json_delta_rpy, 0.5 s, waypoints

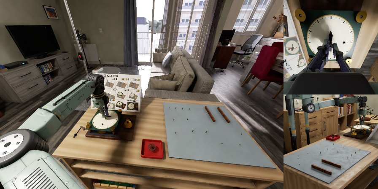R 776 145 115, 0 0 -100, -97 25 0, 11. Base. Camera 243 -14 605, 82 -13 -56, -16 -99 0

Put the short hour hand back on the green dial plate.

{"arm": {"position": {"x": -0.1, "y": 0.0, "z": -13.4}, "rotation": {"roll": 0.0, "pitch": 0.0, "yaw": 0.3}, "grip": 0.06}, "base": {"forward": -0.1, "left": 0.1, "turn_left": 0.0}}
